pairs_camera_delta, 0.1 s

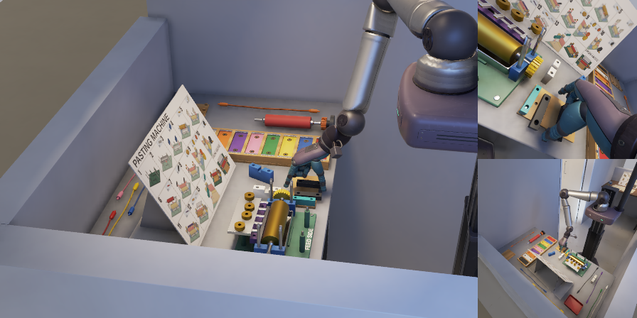R 186 74 1949, 2 85 53, -98 -9 18, 63, tips 15 -6 125, 15 100 126, 6 43 73, -10 40 63, -22 40 57. Base. Camera 1156, -3 -84 -54

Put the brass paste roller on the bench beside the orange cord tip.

position x=+0 y=+0 z=+0 grip=-1 thumb thumb_x=+0 thumb_y=+0 thumb_z=+0 index index_x=+0 index_y=+1 index_z=+0 middle middle_x=+0 middle_y=+0 middle_z=+1 ring ring_x=+0 ring_y=+0 ring_z=+2 little little_x=+1 little_y=-1 little_z=+3 | base forward=+0 left=+0 turn_left=+0.0
